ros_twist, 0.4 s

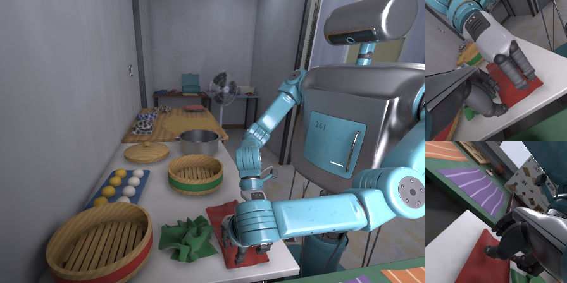R 484 101 828, 1 3 -100, 31 95 3, 36, tips 15 21 124, 22 72 126, 4 72 125. L 563 101 825, 0 -3 -100, 17 99 -3, 36, tips 15 -21 125, 21 -72 126, 4 -73 126. Base. Camera 793 428 1274, -41 -84 -36, -90 42 3

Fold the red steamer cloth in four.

right_twist: {linear: {x: 0.010, y: 0.036, z: -0.021}, angular: {x: 0.00, y: -0.01, z: 0.13}}
right_gripper: {position: 0.036}
right_thumb: {thumb_x: 0.000, thumb_y: 0.000, thumb_z: 0.000}
right_index: {index_x: 0.000, index_y: 0.000, index_z: 0.000}
right_middle: {middle_x: 0.000, middle_y: 0.000, middle_z: 0.000}
left_twist: {linear: {x: 0.000, y: -0.003, z: -0.017}, angular: {x: -0.02, y: 0.00, z: -0.16}}
left_gripper: {position: 0.036}
left_thumb: {thumb_x: 0.000, thumb_y: 0.000, thumb_z: 0.000}
left_index: {index_x: 0.000, index_y: 0.000, index_z: 0.000}
left_middle: {middle_x: 0.000, middle_y: 0.000, middle_z: 0.000}
cmd_vel: {linear: {x: 0.000, y: 0.000}, angular: {z: 0.000}}
